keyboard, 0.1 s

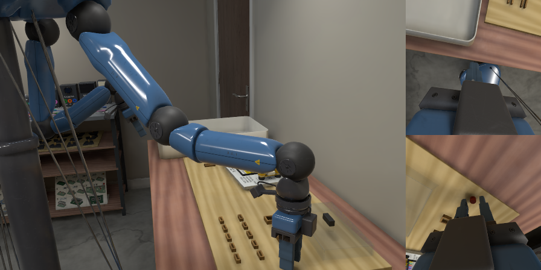R 167 456 590, 0 100 0, -58 0 -82, 29. L -268 366 1312, 40 91 7, 18 0 -98, 0. Base. Camera 497, -1 28 96, 100 4 0

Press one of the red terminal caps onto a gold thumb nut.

R> f4
